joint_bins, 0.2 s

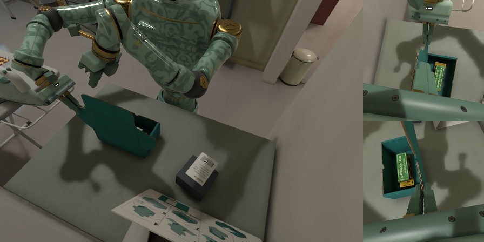R joints 100 48 -89 85 145 -76 -40, 576 -162 965, 3 67 -74, 100 -1 3, 4. L joints 93 -1 -42 80 115 -134 23, 550 -66 1113, 21 -44 -88, -97 1 -23, 0. Torso joints 250. Base. Camera 879 341 1532, -58 -19 -79, -39 92 6

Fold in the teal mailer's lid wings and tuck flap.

128 128 128 128 128 128 128 0 128 128 128 128 128 128 128 0 128 128 128 128
